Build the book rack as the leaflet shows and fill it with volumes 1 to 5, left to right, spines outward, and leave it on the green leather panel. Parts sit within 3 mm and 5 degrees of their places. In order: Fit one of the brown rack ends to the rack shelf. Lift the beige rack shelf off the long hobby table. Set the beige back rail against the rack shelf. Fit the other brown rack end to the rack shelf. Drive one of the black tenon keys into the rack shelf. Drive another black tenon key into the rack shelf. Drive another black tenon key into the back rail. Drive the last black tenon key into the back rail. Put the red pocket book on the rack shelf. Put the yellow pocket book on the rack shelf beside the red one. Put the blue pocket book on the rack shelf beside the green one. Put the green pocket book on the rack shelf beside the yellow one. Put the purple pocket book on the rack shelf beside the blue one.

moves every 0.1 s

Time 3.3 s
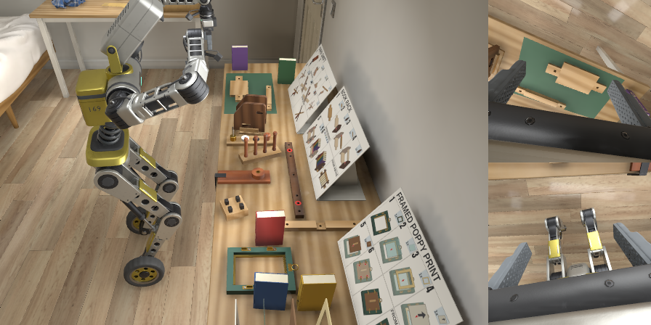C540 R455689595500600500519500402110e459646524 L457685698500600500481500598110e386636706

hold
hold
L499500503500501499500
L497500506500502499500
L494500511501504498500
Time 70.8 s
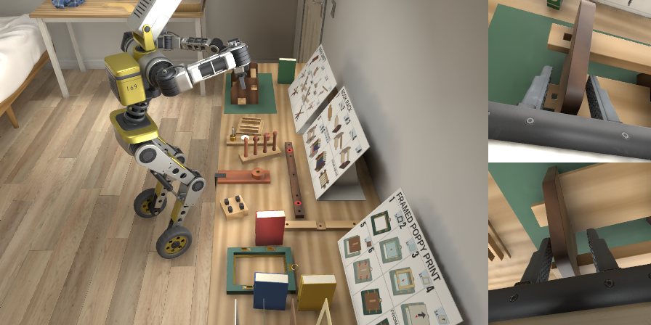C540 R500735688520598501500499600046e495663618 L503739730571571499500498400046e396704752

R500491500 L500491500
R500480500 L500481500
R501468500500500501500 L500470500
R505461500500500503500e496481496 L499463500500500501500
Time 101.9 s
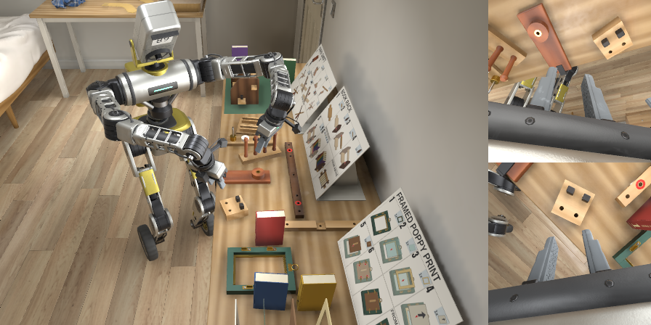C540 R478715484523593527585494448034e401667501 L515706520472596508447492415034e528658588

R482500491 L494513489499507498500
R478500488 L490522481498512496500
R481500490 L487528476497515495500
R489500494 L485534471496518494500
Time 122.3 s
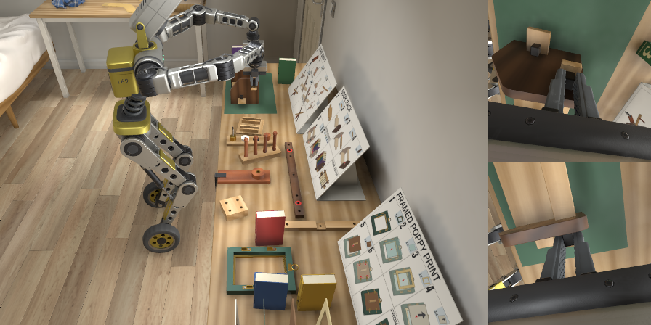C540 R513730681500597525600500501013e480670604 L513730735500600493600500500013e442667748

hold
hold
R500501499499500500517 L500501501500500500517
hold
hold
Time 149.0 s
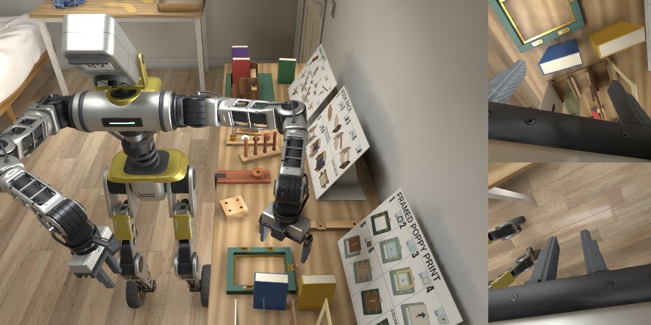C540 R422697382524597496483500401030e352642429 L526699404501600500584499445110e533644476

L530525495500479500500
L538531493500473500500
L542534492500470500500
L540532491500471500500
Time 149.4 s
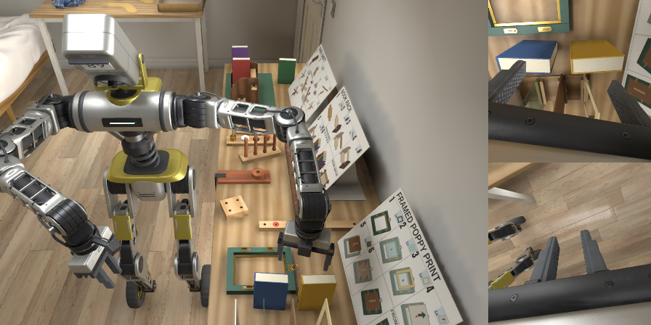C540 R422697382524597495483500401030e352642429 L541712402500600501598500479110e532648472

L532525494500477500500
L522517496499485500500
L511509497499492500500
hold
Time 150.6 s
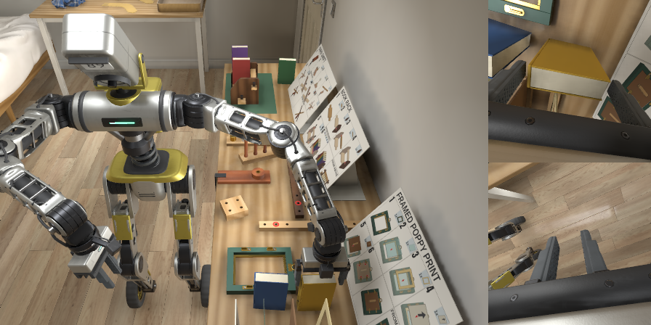C540 R422697382524597496483500401030e352642429 L552730400500600500600500502110e528655465

L500510500
hold
hold
L500500500500500500471
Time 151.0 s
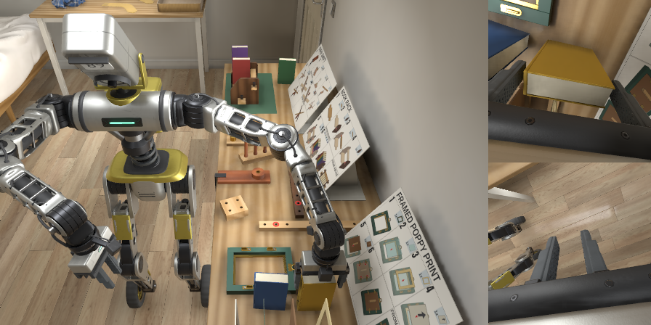C540 R422697382524597496483500401030e352642429 L552733400500600500600500502110e528656464

L500500500
hold
hold
hold
hold
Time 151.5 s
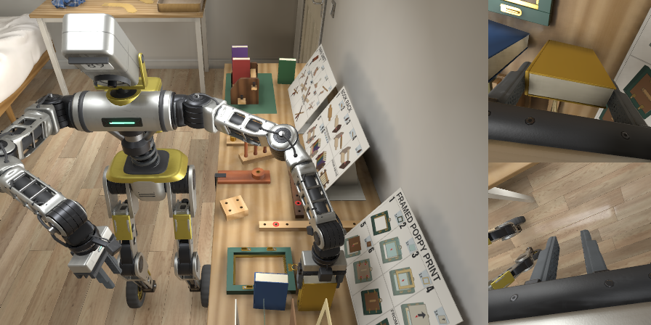C540 R422697382524597496483500401030e352642429 L551733399500600500600500502094e528656464

L500490500500501500500
L500478501500503500500
L500468501500510500500
L501464503500518500500
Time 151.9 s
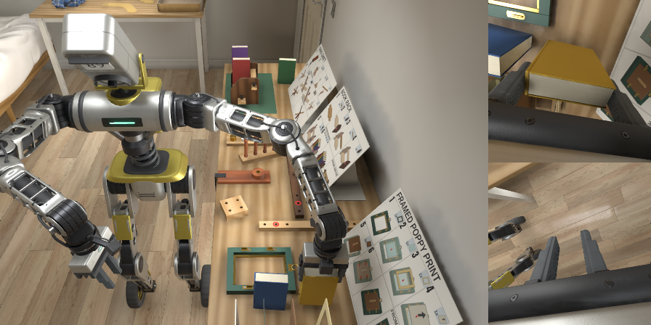C540 R422697382524597496483500401030e352642429 L552725400500600500600500495094e529653466

L501466504500523500500
L501470505500525500500
L502472505500525500500
L502472504500525500500e502490505
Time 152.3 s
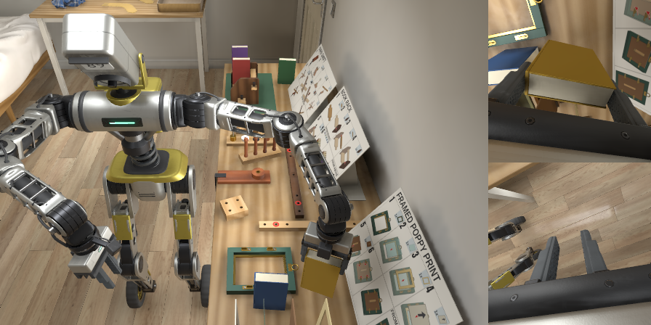C540 R422697382524597496483500401030e352642429 L552711402500600500590500456094e531649470

L501471504500525500500e501488506
L501471504500525500500
L501472505500525501500
L501472505500525501500
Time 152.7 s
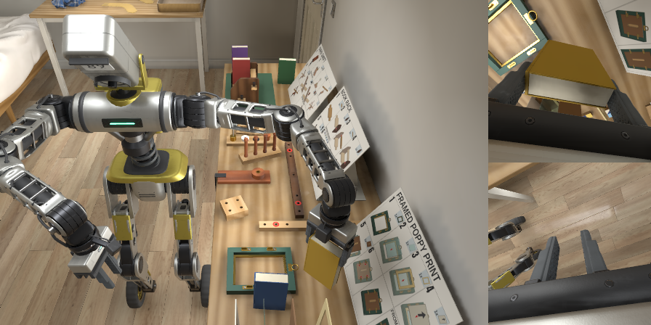C540 R422697382524597496483500401030e352643429 L553700404500600500571500430094e532645473

L502472505500526500500
L502472504500526500500
L501472504500525500500
L501471504500525500500
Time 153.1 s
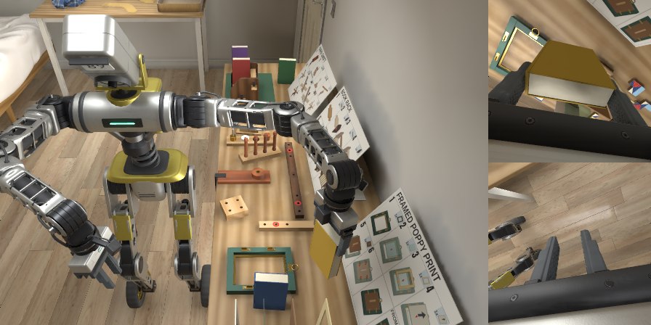C540 R422697382524597496483500401030e352643429 L554687406500600500536500407094e532643474

L501472505500525500500
L501472505500525500500e498489501
L501473504500525500500e497488499
L501475504500523500500e497491498
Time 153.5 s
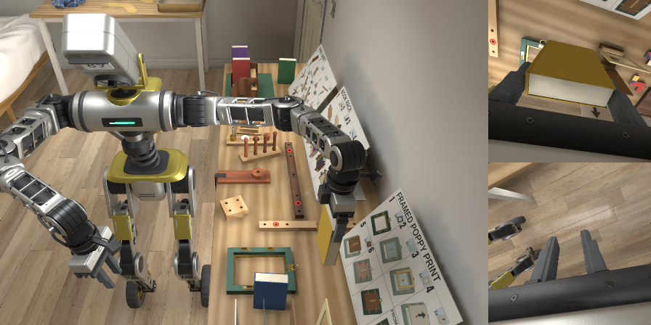C540 R422697382524597496483500401030e352642429 L554676408500600500500500400094e531638474

L501480503500518500500e497493498
L501485502499512500500e498494500
L500492501500507500500
L500497501500502500500
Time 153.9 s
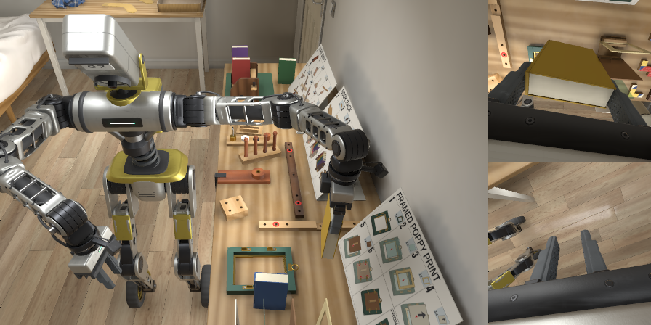C540 R422697382524597496483500401030e352643429 L555671409500600500484500401094e530636473

hold
hold
B499500501
B494500507
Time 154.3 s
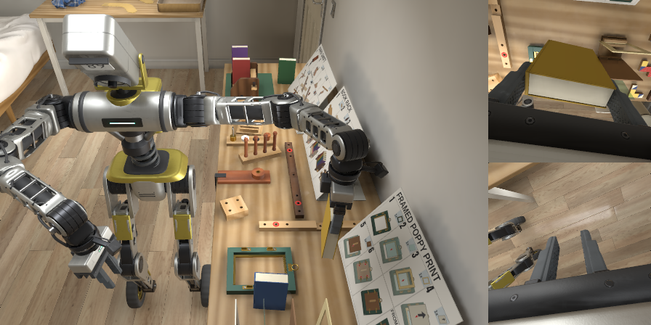C540 R422697382524597496483500401030e352642429 L555671409500600500485500401094e530636473

B486500519
R501499502 L501499502 B476499533
B466499546
R501499502 L501499503 B458498556
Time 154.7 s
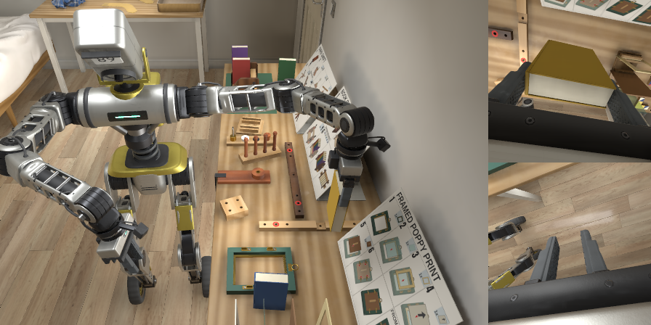C540 R436697395525597499494500400030e359642433 L565671436500600500496500400094e533636493

L500498503 B452497565
R501499501 B447496572
L499498502 B445496575
B444496576
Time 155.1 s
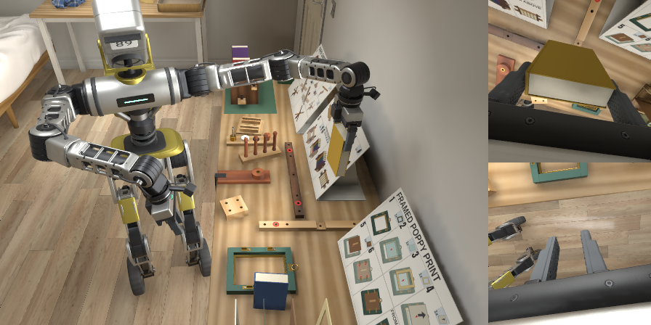C540 R456697422524597503512500401030e375643447 L575671487500600500514500401094e532636541

B446496575
R499500500 B449497571
B453497564
L500499498 B460498555
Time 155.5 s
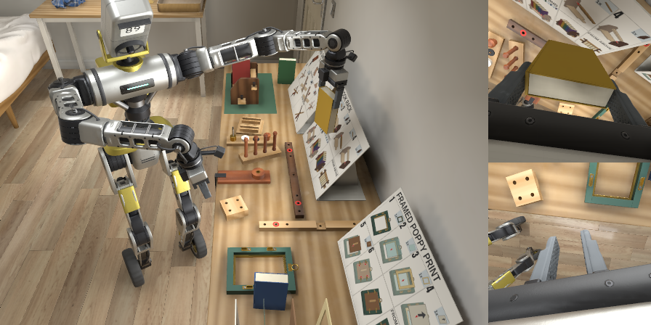C540 R472697456523597508533500406030e387642463 L575671545500600500535500406094e522636589

B468498544
R499501498 L500499497 B478499531
L500500497 B488500517
R499501497 L500499497 B497500507
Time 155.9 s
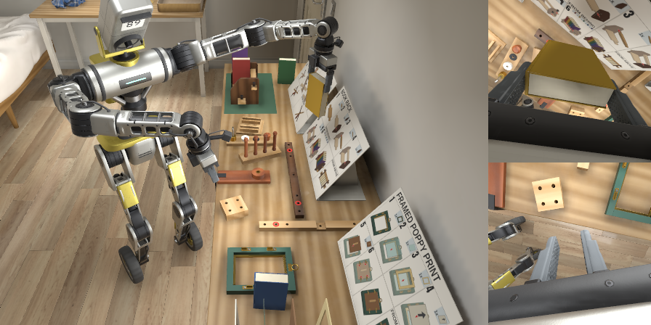C540 R476697473523597510542500409030e392642471 L570671571500600500544500410094e513636610

L500500496 B501500507
B503500515
L500499501 B505501525
L501499503 B506501534
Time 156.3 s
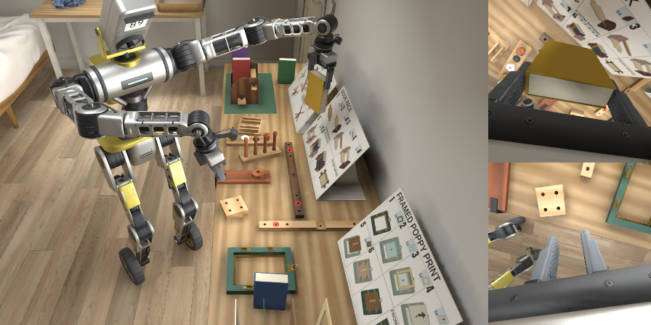C540 R482697476522597511547500412030e397643470 L571671579500600500549500413094e512636613

R501500501 B507500543
L499499501 B509500550
B511500557
L500499501 B512501564
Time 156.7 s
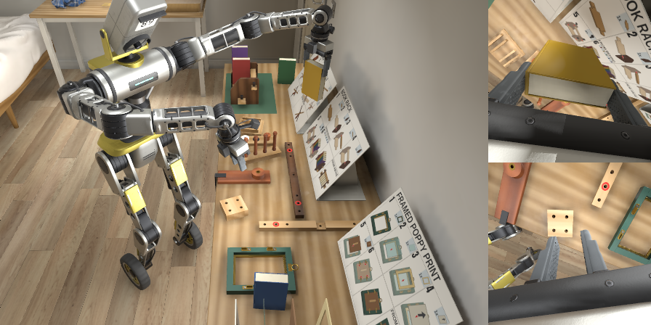C540 R499697489520597515560500420030e414643470 L571671604500600500562500421094e508636628

B512501570
R500500501 L500499501 B513501574
L499499501 B514501578
B515501581
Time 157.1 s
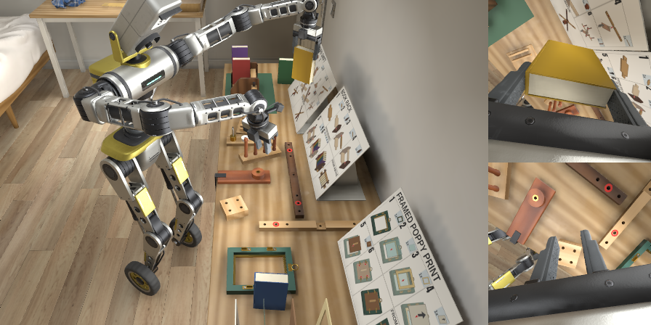C540 R520697511516597519576500435030e440643474 L563671640500600500578500437094e497636648

B515501583
B515501583
B515501583
L500499500 B515501583
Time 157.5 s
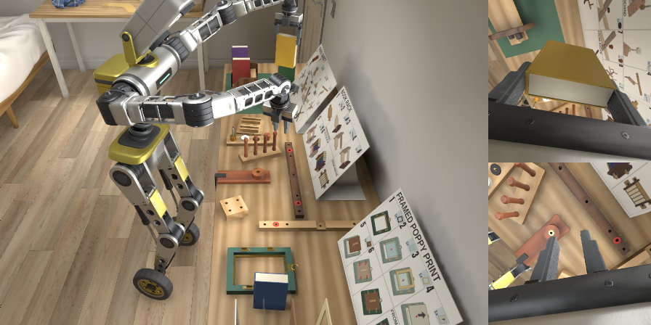C540 R534697536512597522588500453030e468643484 L549671671500600500589500455094e480636668

B515501581
B514501577
B514501573
B513501569
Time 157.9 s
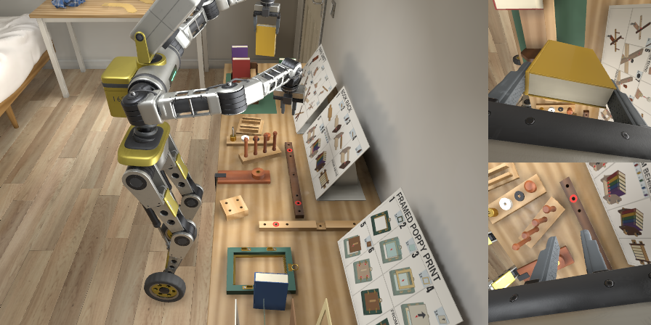C540 R543697566506597524597500475030e491643500 L527671701500600500597500477094e461636682

L500499499 B511501563
B510501556
B509501548
L501499499 B508500541
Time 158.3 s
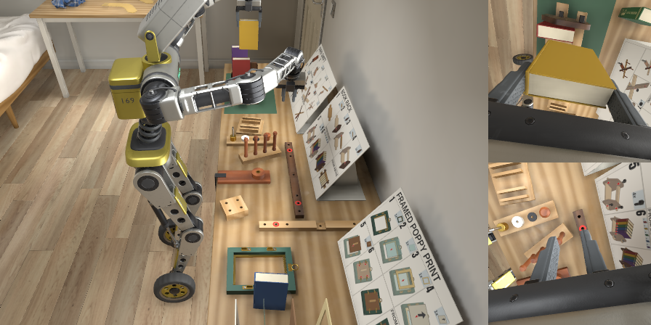C540 R546697591502597525600500493030e505643515 L505671721500600500600500495094e444636689

R501500499 B506500533
B504500524
L500498499 B502500515
R500500498 L501499499
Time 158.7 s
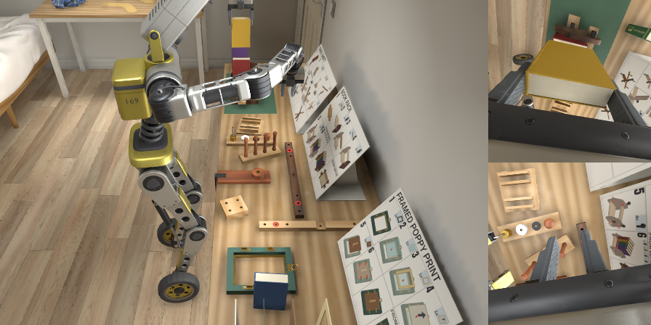C540 R545697600500597525600500499030e510643523 L497671726500600500600500501094e437636691

R500500498
hold
hold
hold
L498509499
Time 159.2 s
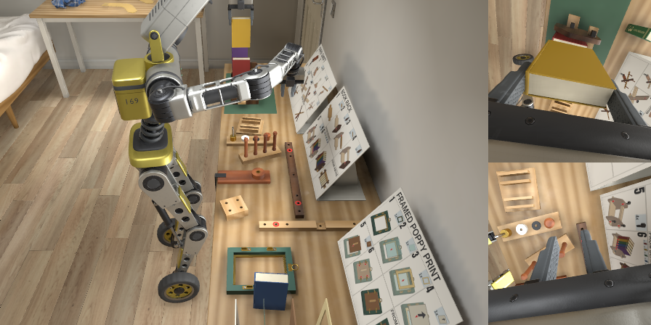C540 R545697599500597525600500499030e511643522 L497671726500600500600500502094e437636691

L496518499
L495522500500501500500
L496519500
L498512499
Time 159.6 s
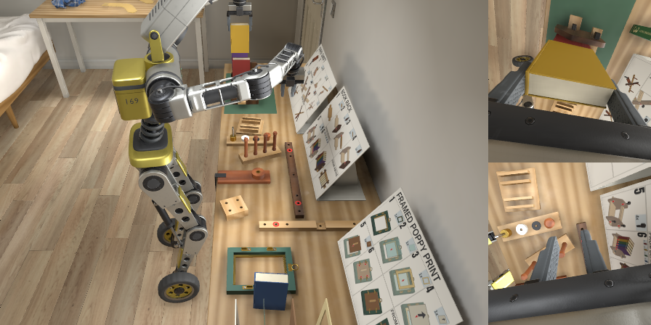C540 R545697599500597525600500500030e511643522 L495678726500600500600500501094e433641693

L499503499501500500500
hold
hold
L500499490
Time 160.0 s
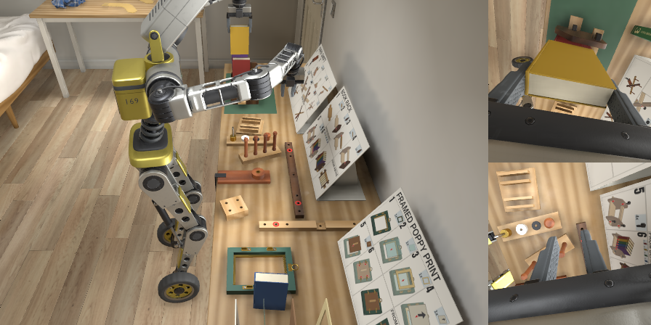C540 R545697599500597525600500499030e511643522 L495680726500600501600500501094e432641693

L500500479
L500503469499501500500
L500509467
L500523478
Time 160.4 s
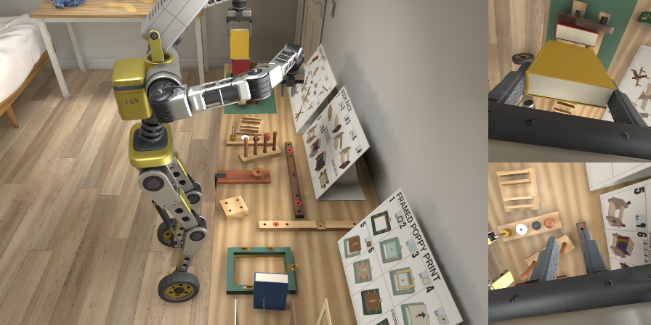C540 R545697599500597525600500500030e511643522 L495683715500600500600500500094e427644695

L500537492
L500545500e496510502
L500545502e497507501
L500540502
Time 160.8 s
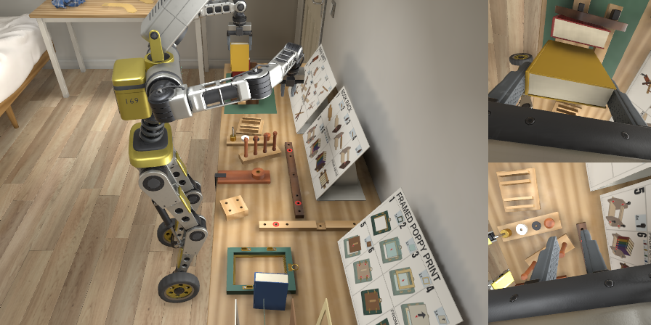C540 R545697599500597525600500500030e511643522 L495700713500600500600500500094e425648695

L501535503
L503532505
L504530506
L503525505
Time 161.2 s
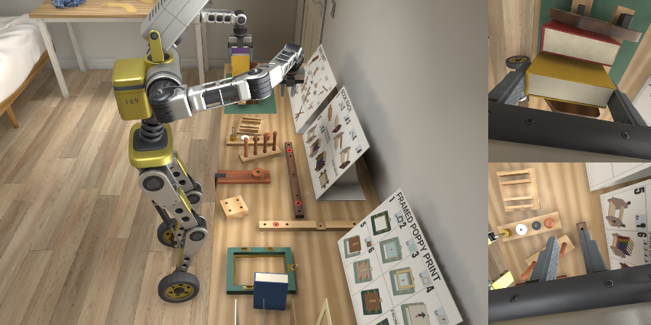C540 R545697599500597525600500500030e511643522 L496715715500600499600500500094e427650695

L502519504
L500515502
L500512501
L500507500
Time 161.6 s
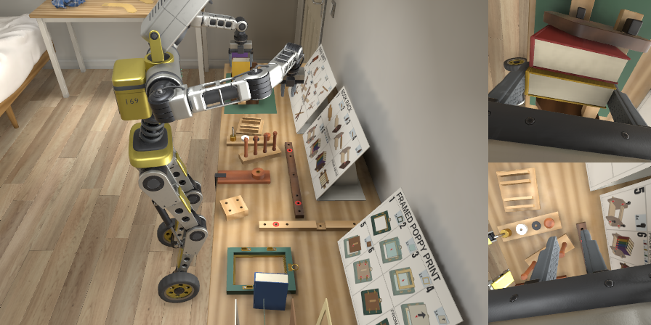C540 R545697599500597525600500500030e511643522 L496723716500600499600500500094e429652695

L500502500500500500516
hold
hold
hold
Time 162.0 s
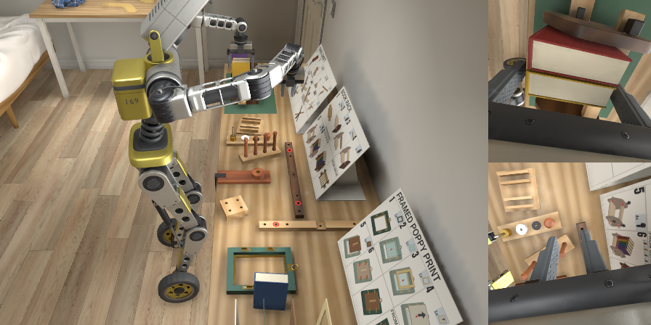C540 R545697599500597525600500499030e511643522 L496723716500600500600500500110e429652695

hold
hold
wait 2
R498501490500500500540 L500493500
R496502478499500500540 L501485500
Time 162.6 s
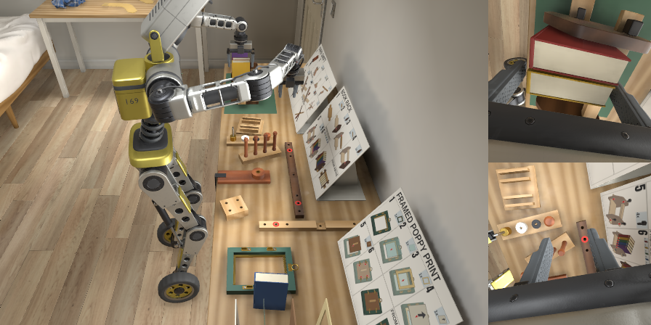C540 R545698598500597525600500500047e511643521 L496722716500600499600500500110e429652695

R495504463499500500540 L501476500
R493505453498501500540 L500472500
R491506445e495496448 L500475500e498492501
R490506441498501501500e491496446 L500482500
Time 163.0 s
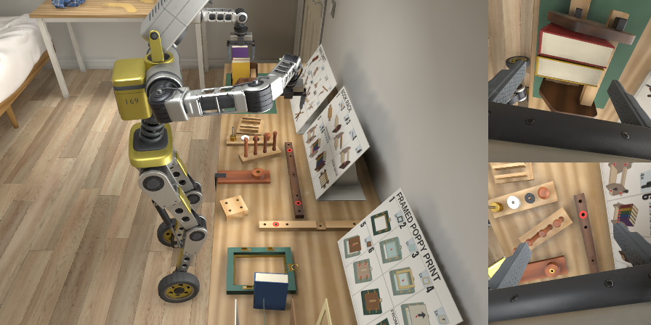C540 R542700579501597523600499499110e510642502 L497712716500600500600500500110e428650695

R490507439497501501500e487499447 L500490500
R490508439e484502450 L500497500
R490507440497500500500e480503451
R490506440e477503454
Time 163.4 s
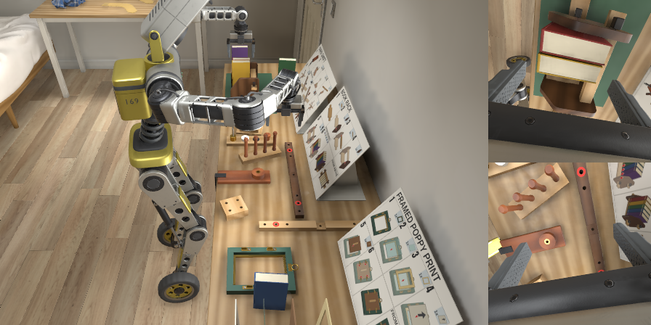C540 R538703553501598519600499498110e503642479 L497709716500600499600500500110e428649695

R490507440497501501500
R491507440
R491507440498501500500
R490507440497500500500
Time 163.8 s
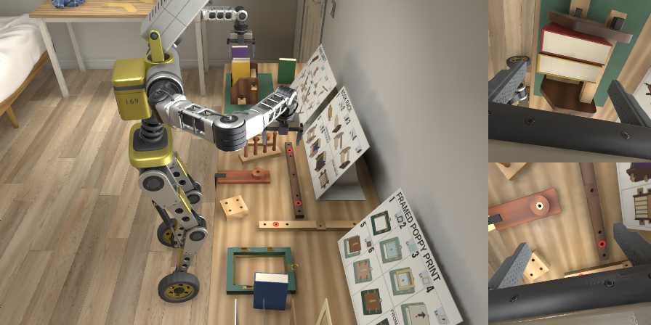C540 R534705528501599517600500496110e491645461 L497709716500600499600500500110e428649695

R490507440497500501500
R491506440497501501500e463508471
R490507439e461507474
R490507440497501500500
